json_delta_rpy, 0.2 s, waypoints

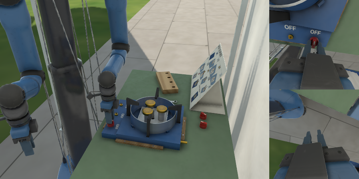R 328 -322 182, 0 0 -100, 94 -35 1, 24. L 239 56 73, 0 -1 -100, 63 -77 1, 24. Base. Camera 1012 -354 768, -69 50 -52, 60 80 -1

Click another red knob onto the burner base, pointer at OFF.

{"left": {"position": {"x": 7.3, "y": 6.8, "z": 37.8}, "rotation": {"roll": 0.1, "pitch": 0.0, "yaw": 0.0}, "grip": 0.32}}
